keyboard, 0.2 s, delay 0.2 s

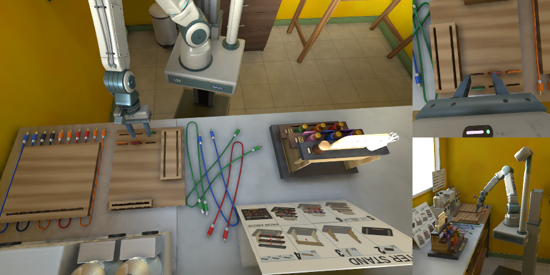R -246 647 293, 3 94 -34, -100 0 -7, 48. Base. Camera 740, 1 92 40, 100 -1 0

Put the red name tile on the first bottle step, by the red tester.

> a5 f11 s1
